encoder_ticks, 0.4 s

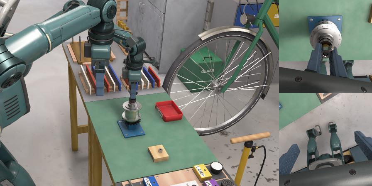R joints 150 22 -120 84 -36 97 -130, 402 -109 416, 0 0 -100, 0 -100 0, 110. L joints 119 36 -124 87 -65 77 42, 520 218 172, 1 -1 -100, 3 -100 1, 17. Torso joints 405. Base. Camera 430 -971 904, 8 85 -52, 100 -6 7
3760,2297,687,3003,1634,3153,573,110,3405,2459,642,3033,1305,2922,2530,17,405,0,0,2048

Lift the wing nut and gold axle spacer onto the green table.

3760,2297,687,3003,1634,3153,573,110,3418,2454,622,3033,1321,2911,2771,8,405,0,0,2048
